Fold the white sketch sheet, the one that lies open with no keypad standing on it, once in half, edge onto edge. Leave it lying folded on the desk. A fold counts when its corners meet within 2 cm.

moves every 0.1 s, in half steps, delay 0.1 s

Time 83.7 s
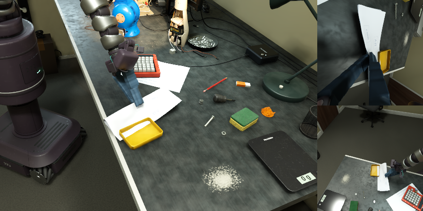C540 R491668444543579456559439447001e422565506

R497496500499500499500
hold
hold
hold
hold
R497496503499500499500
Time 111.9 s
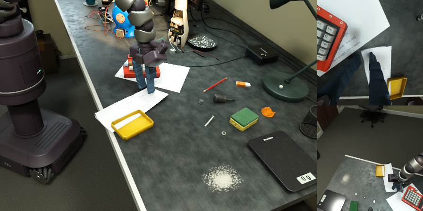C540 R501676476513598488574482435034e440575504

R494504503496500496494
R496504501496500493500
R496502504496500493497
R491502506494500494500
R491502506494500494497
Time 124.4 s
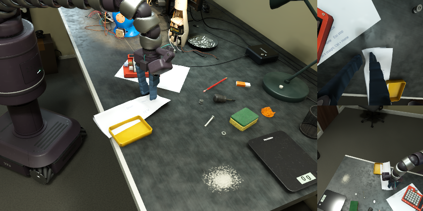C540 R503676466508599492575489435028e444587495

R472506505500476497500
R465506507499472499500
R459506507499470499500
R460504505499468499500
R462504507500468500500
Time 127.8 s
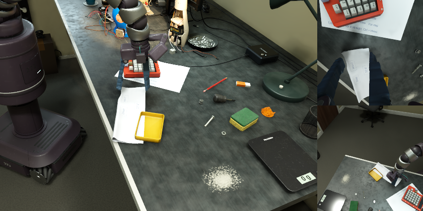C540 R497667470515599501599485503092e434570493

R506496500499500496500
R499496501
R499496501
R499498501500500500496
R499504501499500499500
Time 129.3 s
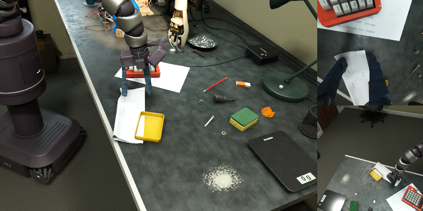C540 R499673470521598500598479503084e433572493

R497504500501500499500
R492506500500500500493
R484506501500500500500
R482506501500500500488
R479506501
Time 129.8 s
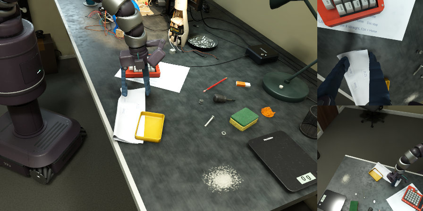C540 R496674470518598500598482503069e433572493

R480504500501500496490
R477504500500500494500
R480504500500500492490
R480504500500500489500
R480502500502500487492
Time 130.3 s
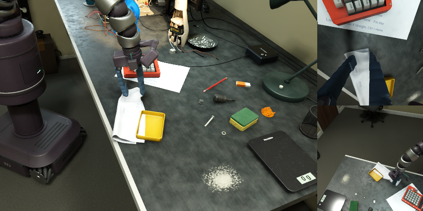C540 R491674470523597500597477503049e427567492

R482504501501500490500
R487502501500500492500
hold
hold
hold
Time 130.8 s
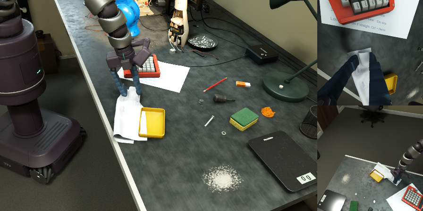C540 R488674470527596501596473503041e423565491

hold
R497508500500500503497
R497510500500500511500
R497512500500500517500
R499514501500500520500
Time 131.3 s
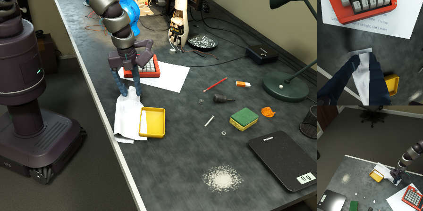C540 R488675470519598501598481503038e428567492

R499514501498500521500
R496512501500500517505
R496510501501500510500
R496508501500500506510
R497508500499500504500
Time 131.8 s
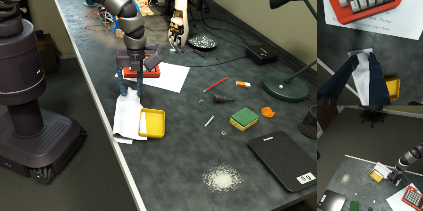C540 R488676470505600500600495503046e435574493

R497508500500500503500
hold
hold
hold
R496510501500502500504
R496510501500502497500
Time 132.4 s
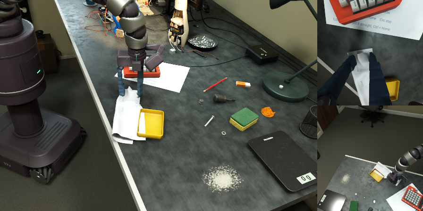C540 R488676470504600500600496503051e436575493

R497510500500500494512
hold
R496510501
hold
hold
hold
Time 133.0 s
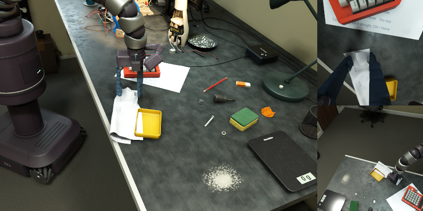C540 R488676470505600500600495503063e435574493

R497504500
R499498501500500497503
R500488500
R504474499500500494511
R513462496
R518458493500500494506
R520462492500500494500
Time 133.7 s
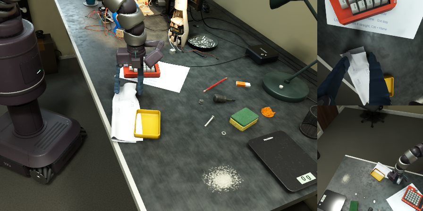C540 R490671469508600500600492503079e434571493

R514470494500500494500
R506486500
R500494500
hold
hold
R494504497500498500495
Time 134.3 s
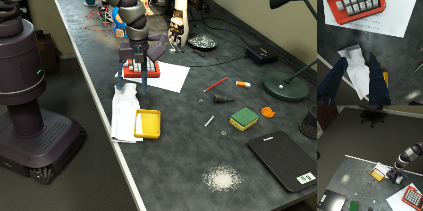C540 R493666468511599500599489503081e434570492

R490512493500494497488
R489520491500492497500
R489524491500494497500
R494524494500496497500
R493520499500498497500
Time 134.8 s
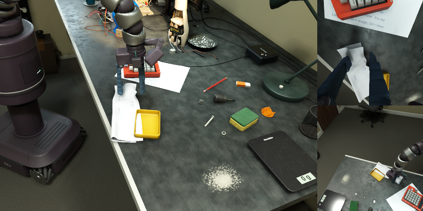C540 R491671466512599501599488508069e432571490

R494516500500500497500
R497510500500500497497
hold
hold
R501502501
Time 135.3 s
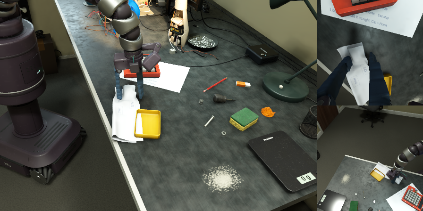C540 R490675466514599502599486508067e432572489

hold
hold
hold
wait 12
R496502501
R489504500500500497491
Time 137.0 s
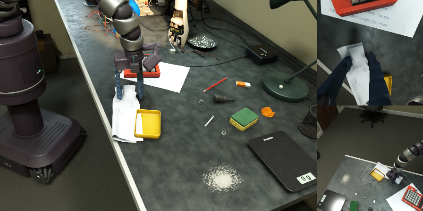C540 R490675466513599501599487509066e432572489

R483504500500500500500
R479506498500500500485
R479504498500500494500
R480502500500500492491
R480504500501500493500
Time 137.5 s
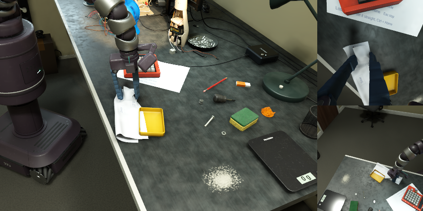C540 R485675466514599501599486509044e429570489

R487502501501502493500
hold
hold
hold
R497504500500500497497
R497504500500500500500
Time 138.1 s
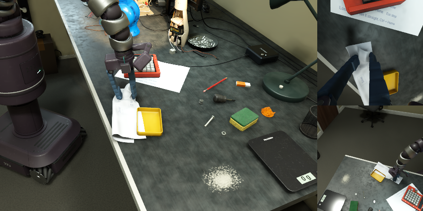C540 R483675465516599501598484508040e426567489

R499506501500500503500
R501506501499500504500
R499510501499500507500
R499512501500498508505
R499512501501500510500
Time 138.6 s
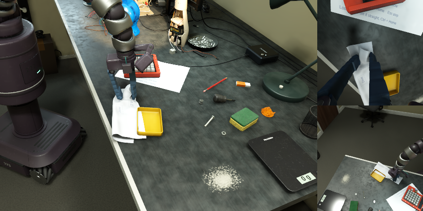C540 R483676465510599500599490508036e430570489

R499512501500500508514
R497512503500500506500
R497512503500500503500
hold
hold
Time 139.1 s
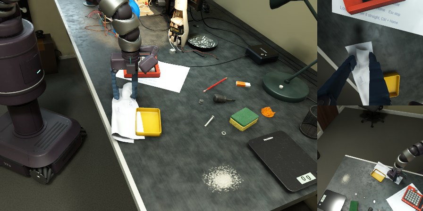C540 R483676465505600500600495508051e432573490

R497512503500500503500
R497512503500500506497
R497510503
R497510503500500503493
hold
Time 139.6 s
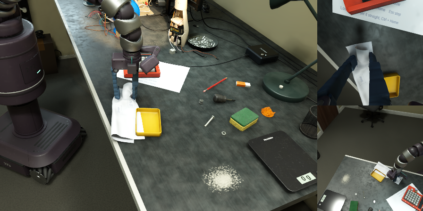C540 R483676465502600500600498508042e434574490

R497510503500500500500
hold
R497510503501500499500
R497510503501500496500
R497512503500500492497
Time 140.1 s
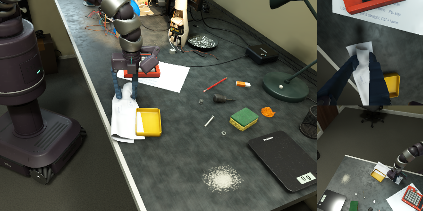C540 R483676465504600501600496508042e433574490

R499514501500500489500
R499514501501500490500
R497514503501500496503
R499516501500500497513
R499516501500500500500
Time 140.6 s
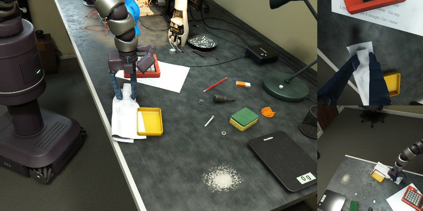C540 R483676465509600501599491508039e430571489

hold
R497516503500500500500
hold
hold
R496516501
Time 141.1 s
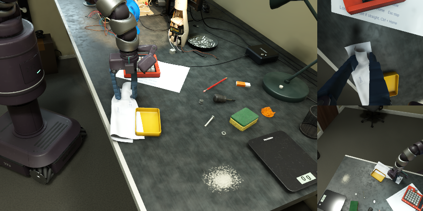C540 R483676465508600500599492508049e431571489

hold
hold
R496512501501500496500
R499506501500500497507
R501498501501500499500
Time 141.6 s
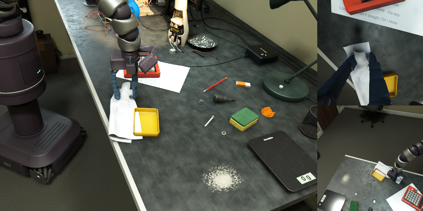C540 R483676465506600500599494508050e432572490

R506488503501500499523
R513476504
R521466507500500494520
R525456506500500492500
R524448507500500492505
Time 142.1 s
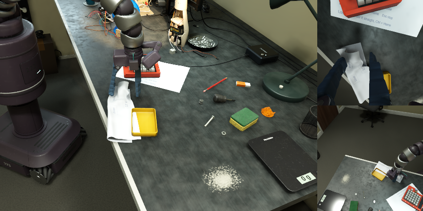C540 R488670466509600501599491508086e432570490

R520454509500500492500
R514466509
R506480506
hold
hold
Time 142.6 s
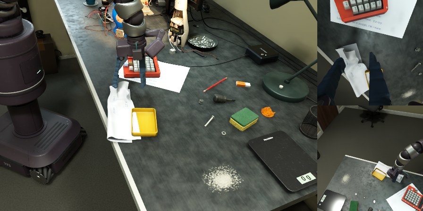C540 R491662468512599501599488508090e431567492

hold
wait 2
R490496501501500493492
R479494501502500484477
R466488500500500480500
R462490504500500477479
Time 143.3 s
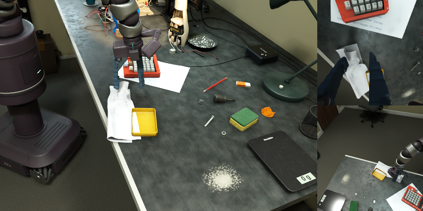C540 R488662468520598502598480508067e423560491

R459488507502502473500
R452490508502500473487e405472472
R458496508503500475500e408488467
R469502508502500476504
R482512501500500483500
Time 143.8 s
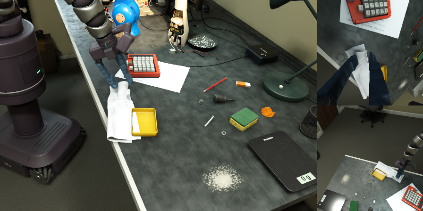C540 R478661470542591504591458508044e403553486

R494520503501500490504
R504524499
R507524501500500506500
R507520504500500508500
R506512503499500507500
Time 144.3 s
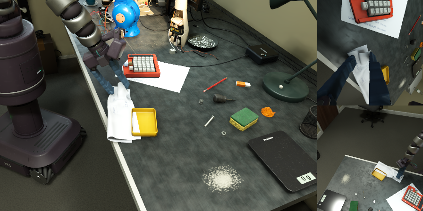C540 R477667470548587505587451507051e398558481

R503502500
R501500501499500501503
R499498501500500500503
R499498501
hold
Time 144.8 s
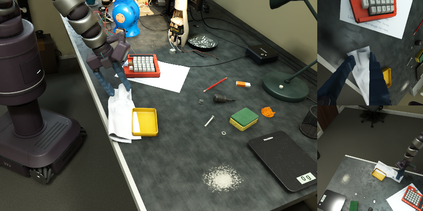C540 R478669470545589504589455508054e402559483

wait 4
R499498501
hold
hold
R496484501499500493497
R493472501500500489492
R490462499
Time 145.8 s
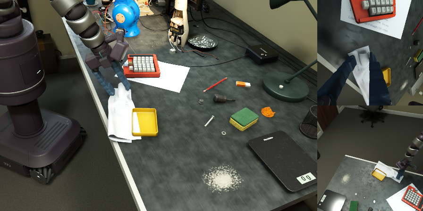C540 R477668470548588504587452508048e400558482

R489464500500500506490
R489470500498500521500
R492476500497498531492
R492480500497486534500
R490484501496468530497
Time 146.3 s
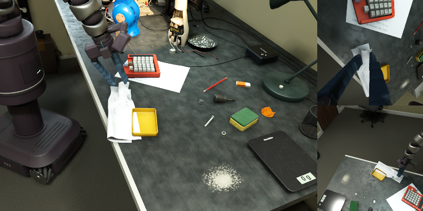C540 R475660469534594503593465510029e403551487

R487488501494442523500
R486494500494422517496
R487496498493410513500
R487498498490406510497
R486498500489404508500
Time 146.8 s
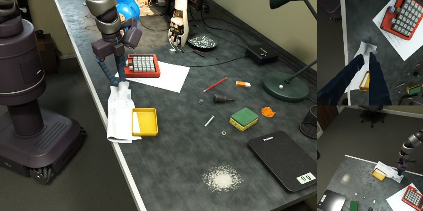C540 R472658469512599511571483568019e415555487

R486496500490402507496
R484498498490404504500
R484502498490404501497
R484500501492404500500
R486500500493402499500
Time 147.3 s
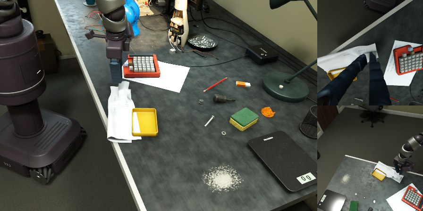C540 R468658468500600506488494599012e421557490

R487500498493402499500
R487500498494404497496
R487502498496406496500
R484502498497404497495
R484502498497406497500
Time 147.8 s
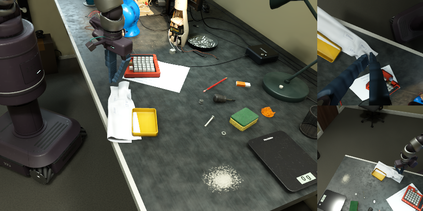C540 R464660468499600501413498550002e419555492

R487500498497416497500
R490500501499438499500
R493502501500460500500
R496500501500482500500
hold
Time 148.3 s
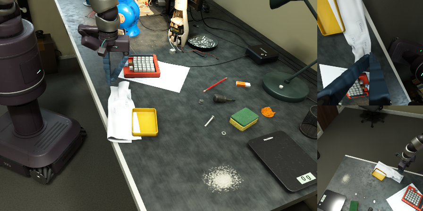C540 R462661467500600500400500492000e416553492

hold
hold
R500506500500500497500
R500516500500500492500
R503524500502502484500
R503528500502502482500
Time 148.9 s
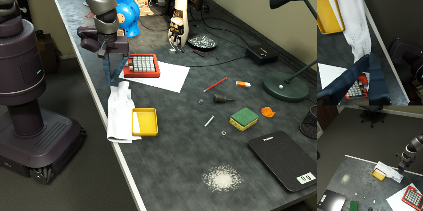C540 R462663467503600500400503491000e415554491

R501530501502500482500
R501526501500500483500
R500524503
R500520500
R500520500
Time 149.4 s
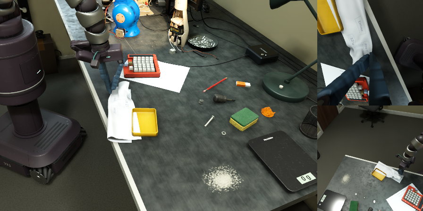C540 R463672467516599502402516492000e409557487

R499518501499500501500
R499512501
R499508501500500500510
R499506501501500499508
R499506501500500497518
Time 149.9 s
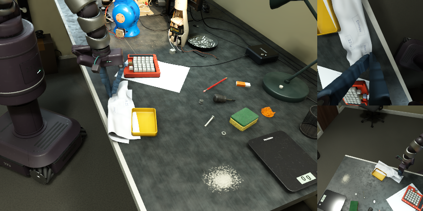C540 R463676467516599501402516492000e410559486

R499506501500500497500
R499506501500500497522
R499506501500500503500
R499508501500500508531
R499508501500500511500
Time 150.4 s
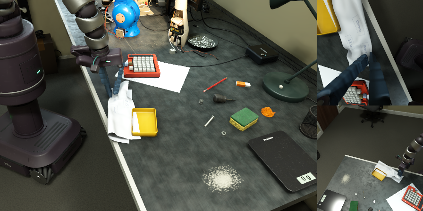C540 R463676467517599501402517492011e410559486

R499508501498500513519
R499508501498500516500
R499508504498500516513
R497508503500500514500
R497506503500500511506
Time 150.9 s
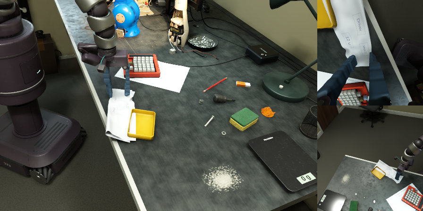C540 R463676467503600500400503492057e420562489

R497506503500500508500
R499506504500500506500
hold
hold
hold
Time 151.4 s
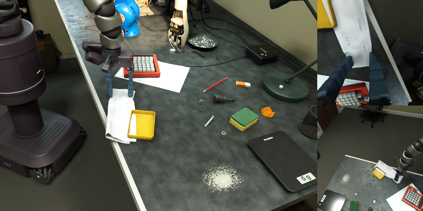C540 R463676467498600500400498492062e422564490

R497502503
R497494503
R497484506
R497470508
R494458517
R493448524
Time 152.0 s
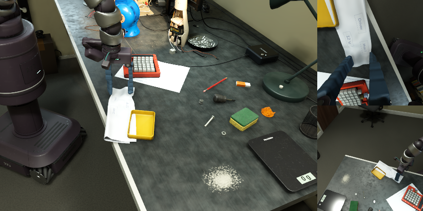C540 R462671469498600500400498492062e420559492

R491444528
R493444530
R493456524
R496468518
R497480508
